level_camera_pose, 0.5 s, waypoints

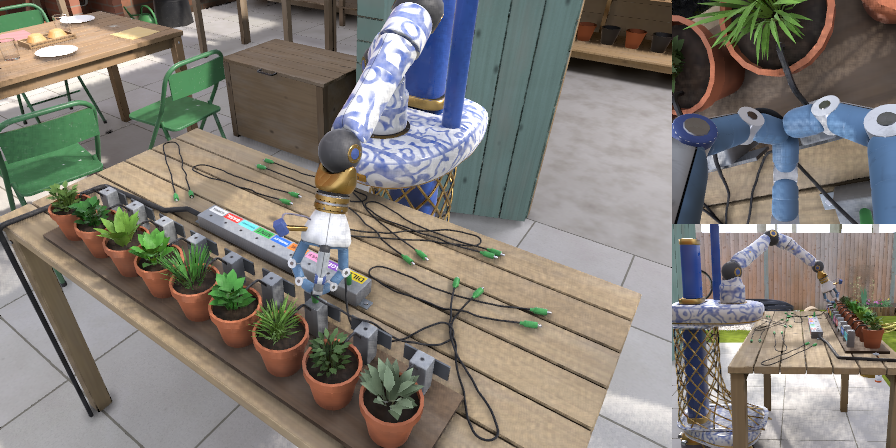R -40 614 645, -17 88 -44, -2 44 90, 1, tips 0 -5 135, 13 1 132, -6 5 134. Base. Camera 736, -1 58 81, 100 1 0
R490653411483588456498544590001t500500500i500500500m500500500 B500500500

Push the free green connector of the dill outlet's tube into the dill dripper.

R490655413496599488499512599000t500506496i495503499m505496496
